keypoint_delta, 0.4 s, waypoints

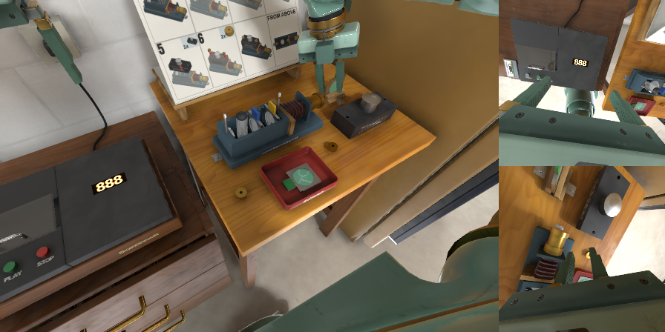R 187 327 462, 30 95 -12, 88 -32 -34, 28. L -301 189 271, 0 100 0, 89 0 45, 110. Base. Camera 454, 0 81 58, 100 0 0

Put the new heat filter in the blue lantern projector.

R586485596445500538428526502 L500500500 B500500500
